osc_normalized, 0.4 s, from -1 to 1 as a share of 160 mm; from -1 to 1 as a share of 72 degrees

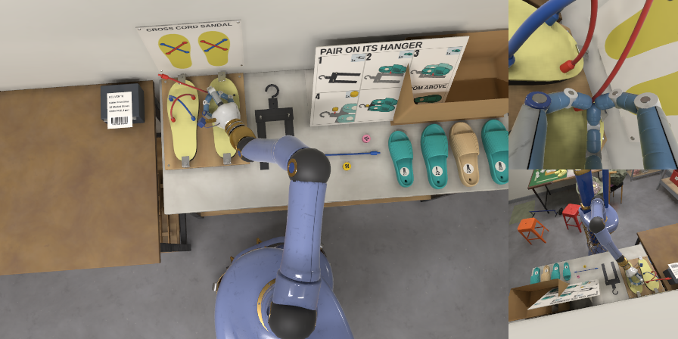R 735 -23 820, 93 17 -32, 31 -83 47, 3, tips 0 -11 132, 8 6 133, -5 4 132. Base. Camera 230 20 2160, 16 -6 -98, -37 -93 -1

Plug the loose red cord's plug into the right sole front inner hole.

[-0.001, 0.003, 0.010, 0.003, -0.001, -0.001, 1.00, 0.000, -0.022, 0.012, 0.018, 0.012, 0.021, -0.023, 0.018, 0.022, 0.000, -0.001, -0.001]
